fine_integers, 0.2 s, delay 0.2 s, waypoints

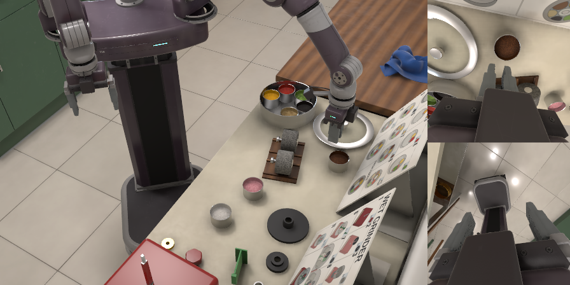R 327 -123 256, 0 0 -100, 0 -100 0, 94. L 424 518 104, -1 -1 -100, 75 -66 0, 15. Camera 1374 62 1070, -72 8 -69, 17 98 -5
32743,-12328,25631,31410,3,-15,9400,42441,51845,10356,28641,12854,-166,1510

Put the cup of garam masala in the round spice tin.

32718,-12345,25633,31416,-128,-30,9400,45024,52871,8552,28650,12953,11,1510
